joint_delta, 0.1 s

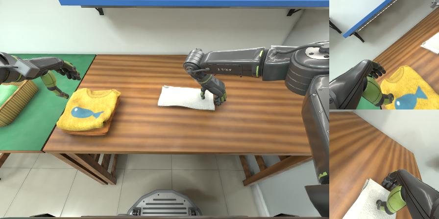R joints 97 21 -115 78 -99 100 -25, 539 -207 17, 9 0 -100, -13 -99 -1, 43, tips 15 18 124, 21 76 125, 4 76 125, -13 77 122, -27 79 109. L joints 130 85 -119 125 76 -55 37, 446 311 172, 17 -11 -98, -97 17 -18, 61, tips 15 -9 124, 21 -85 126, 4 -85 125, -12 -84 122, -28 -87 109. Torso joints 305. Base. Head 0 52. Camera 95 2 487, 62 0 -78, 0 -100 0

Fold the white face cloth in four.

R496497496497499501499501t500500501i500500500m500499500r500500500l500500500 L500499500499501500500501t500500500i500499500m500500500r500500500 B500500500 E501500
